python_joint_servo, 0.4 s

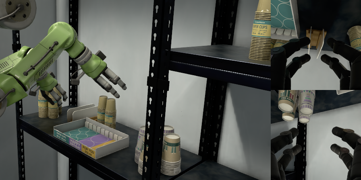R joints -4 -63 75 115 130 101 80, 433 -257 954, 66 -28 -69, 39 92 0, 60, tips 18 -38 147, 18 37 147, -18 37 147, -18 -37 147. L joints -12 -34 49 100 145 97 73, 491 138 805, 56 -2 -83, -3 100 -4, 28, tips 18 26 147, 18 -18 147, -18 -18 147, -18 18 147. Torso joints 624. Base. Camera -327 -954 1215, 76 60 -25, 63 -77 5
right.servo_j([-0.063, -1.106, 1.309, 2.001, 2.265, 1.761, 1.399])
right.gripper.move(0.060)
right.move_thumb(0.018, -0.038, 0.147)
right.move_index(0.018, 0.037, 0.147)
right.move_middle(-0.018, 0.037, 0.147)
right.move_ring(-0.018, -0.037, 0.147)
left.servo_j([-0.203, -0.601, 0.863, 1.739, 2.528, 1.697, 1.282])
left.gripper.move(0.028)
left.move_thumb(0.018, 0.026, 0.147)
left.move_index(0.018, -0.018, 0.147)
left.move_middle(-0.018, -0.018, 0.147)
left.move_ring(-0.018, 0.018, 0.147)
torso.move(0.624)
base.move(0.000, 0.000, 0.000)

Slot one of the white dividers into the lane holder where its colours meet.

right.servo_j([-0.067, -1.107, 1.306, 2.001, 2.262, 1.758, 1.404])
right.gripper.move(0.061)
right.move_index(0.018, 0.038, 0.147)
right.move_middle(-0.018, 0.038, 0.147)
right.move_ring(-0.018, -0.038, 0.147)
left.servo_j([-0.205, -0.468, 0.802, 1.613, 2.603, 1.576, 1.227])
left.gripper.move(0.012)
left.move_thumb(0.018, 0.018, 0.146)
left.move_index(0.018, -0.015, 0.146)
left.move_middle(-0.018, -0.015, 0.146)
left.move_ring(-0.018, 0.015, 0.146)
